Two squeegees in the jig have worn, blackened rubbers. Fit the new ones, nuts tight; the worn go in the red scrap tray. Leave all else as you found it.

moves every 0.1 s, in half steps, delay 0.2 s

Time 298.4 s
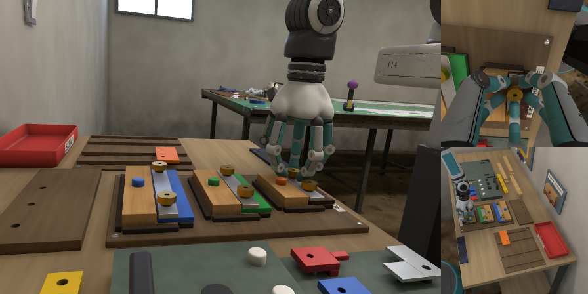C514 R537546385500600500576500436036t500474646i524492646m515521646r485521646l475492646e572388398

R500498502500606500500
R500498502500606500500
R502500501500606500500
R503500503500608500500
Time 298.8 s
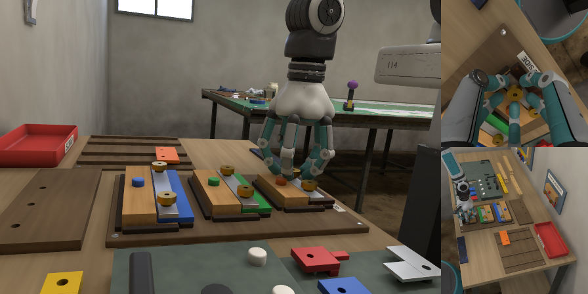C514 R537546385500600500497500400038t500473646i525492647m516522646r484522646l475492646e572388398

R503498503500608500500
R500498502500606500500
R500498502500606500500
R502498501500606500500
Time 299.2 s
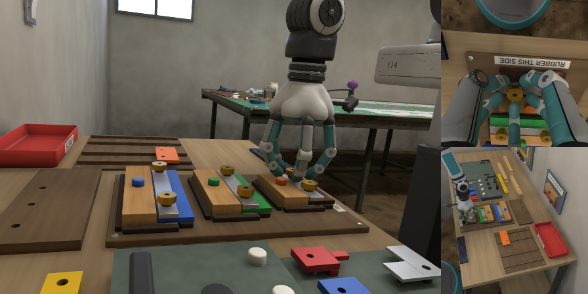C514 R537546385500600500426500432038t500473646i525492647m516522646r484522646l475492646e572388398

R502498501500608500500
R503498503498608500500
R501498504498606500500
R500498502500606500500
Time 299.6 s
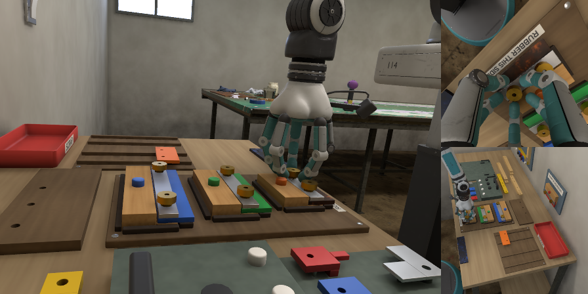C514 R537546385500600500400500506038t500473646i525492647m516522646r484522646l475492646e572388398

R500498502500606500500
R502498501500606500500t500501500i498501500r501499500l502501500
R503498503500608500500t500505500i495502500m498497500r503496500l505502500
R502498501500600500500t500508500i492503500m495494500r505493500l508503500
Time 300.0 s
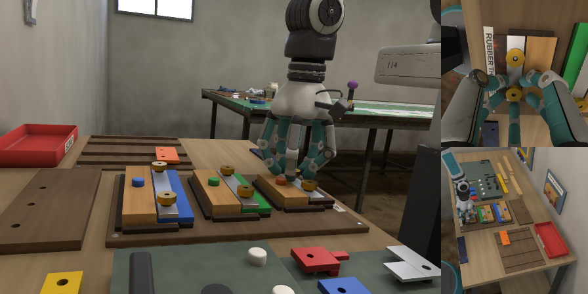C514 R537546385500600500434500575038t500474646i525492647m516522646r484522646l475492647e572388398

R500498502500562500500t500510500i495502500m494491500r506492500l505501500
Rt500504500i495502500m498497500r503496500l505501500
Rt500500501i495501500m498496500l505501500
R503500503498490500500t500503498i496501498m498498498r503496497l504501498
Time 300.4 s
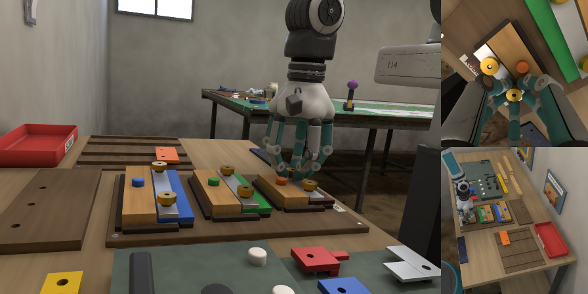C514 R537546385500600500476500597023t500481647i519494647m511516646r488516647l481494647e572388398

R503500503498452500500t500508496i491503494m494492495r507490494l509503494
R500500502500414500500t500511494i488504492m493490493r508488492l512504492
R500498502500398500500m493490494r508488493l512505493
R502496501500394500500t500512494i486504492m492488492r510486491l514506492
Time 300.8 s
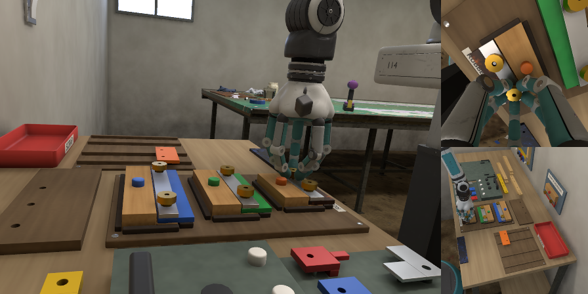C514 R537546385500600500445500584020t500482646i516495646m510514645r489515646l483494646e571388398

R503498503500392500500t500513493i485504491m492487491r511485490l516506491
R503498503498392500500
R500498502498394500500r510485490
R500496502500394500500
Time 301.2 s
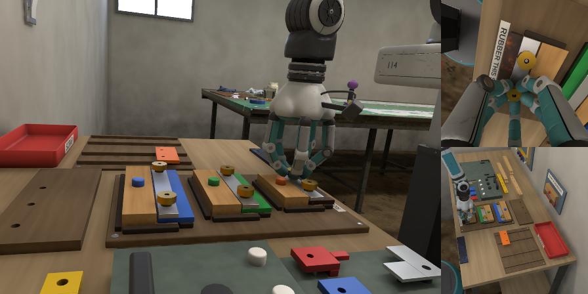C514 R537546385500600500404500529019t500483646i516495645m510514645r490515646l483495646e571388398

R500496502500392500500
R500498502498392500500
R500498502498394500500
R500498502500394502500i486506492m492487492r509484490
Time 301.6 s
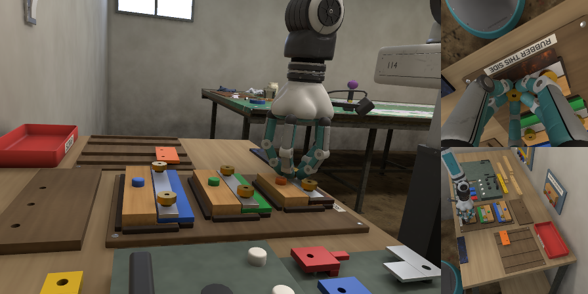C514 R537546385501600500412500452019t500483646i516494645m510514645r490515646l483495646e572388398

R500498502500392502500
R500498502500392500500
R500498502500394500500
R500498502498394500500
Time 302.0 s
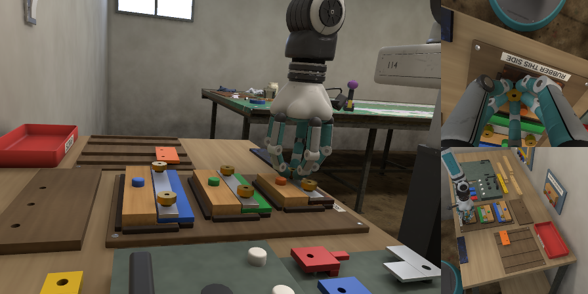C514 R537546385500600500473500404019t500482646i516495646m510514645r490515646l484495646e572388398

R500498502498394500500
R500498502500392500500
R502498501500392500500
R502498501500394500500
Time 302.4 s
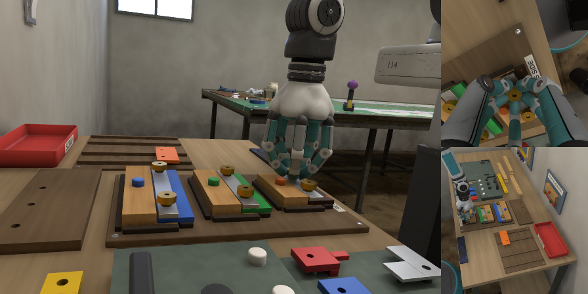C514 R537546385500600500550500413019t500483646i516495646m510514645r490515646l484495646e571388399

R500498502500394500500t500513493r508484490l515505491
R500498502500392500500
R503498503498398500500
R503498503498434500500
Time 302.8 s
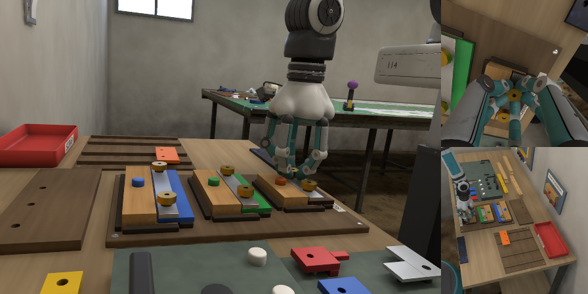C514 R537546385501600500599500485019t500483646i516495646m510514645r490515646l483495646e571388398

R503498503500474500500
hold
hold
hold
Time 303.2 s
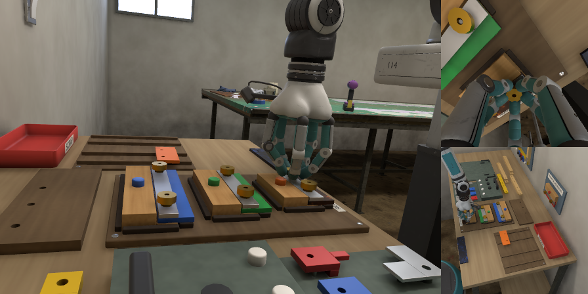C514 R537546385500600500599499515019t500483646i516495646m510513645r490515646l483495646e572388398

Rm493487492r507483490
hold
hold
hold
R500490502
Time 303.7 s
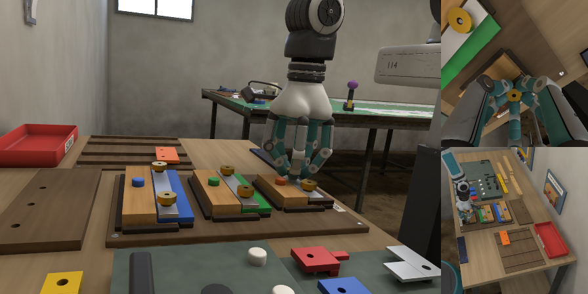C514 R537546385500600500599500515019t500482646i516495646m510513645r490514646l483494646e572388398

R500482502
R501476504
R503476503
R500484502
R500494502
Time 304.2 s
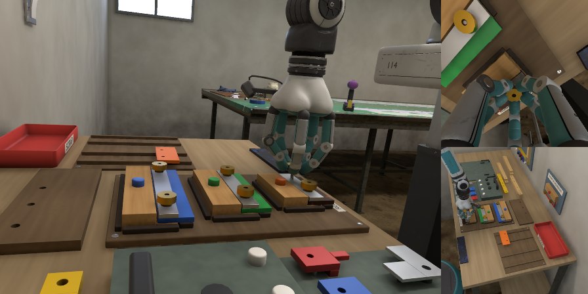C514 R537542385500600500599500515019t500482646i516495646m510513645r490514646l483494646e575386400

R500498502
hold
R499498504500506500500
R489498515500540500500
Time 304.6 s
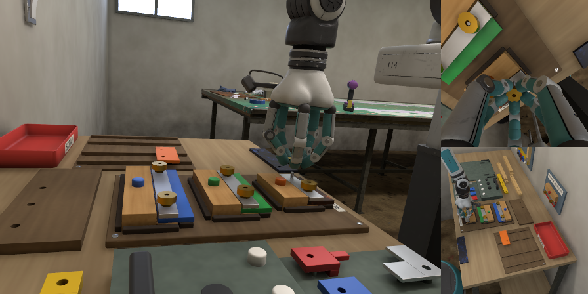C514 R537541385501600500599499515019t500482646i516495646m510513645r490514646l483494646e576385400

R478496530500578500500
R474496537500598500500
R472496538500602502500
R470498536500602502500
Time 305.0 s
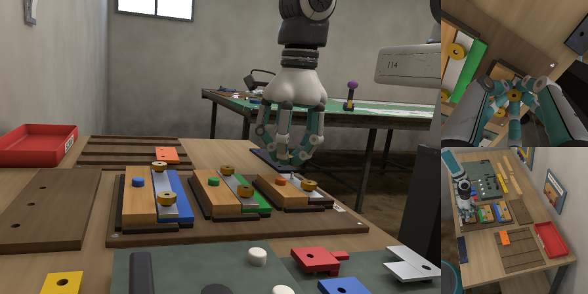C514 R533541390501600500594499467019t500482646i516495646m510513645r490514646l483494646e574386403

R471498536500602500500
R473502535500598500500
R475508533500588500500t500514492i487506492l516505490
R485522522500554500500
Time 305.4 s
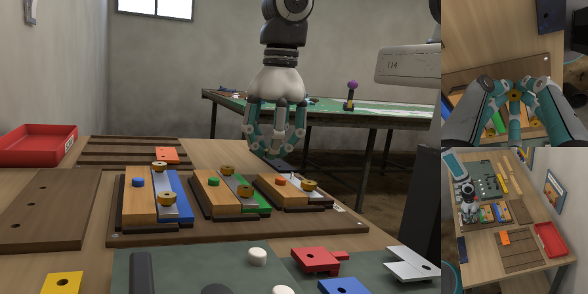C514 R527541397500600499554499416019t500482646i516495646m510513645r490514646l483494646e572387406

R495532512
R501534504500502502500
R500528502
R500524500
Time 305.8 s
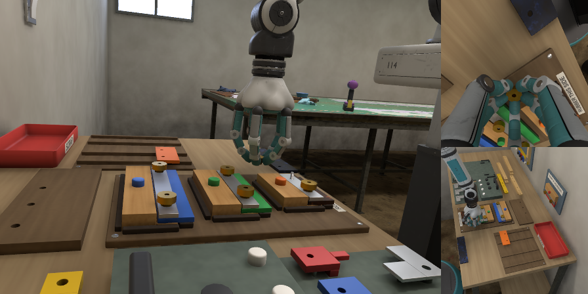C514 R524547401500600499523499403019t500483646i516495646m510513645r490514646l483494646e565391408

R502520501t500511494i490504494m495490494r506487492l512504493
R502510501t500504498i497501498m498497498r502495498l504501498
Rt500499500i501500500m500501500r499500500l499500500
hold
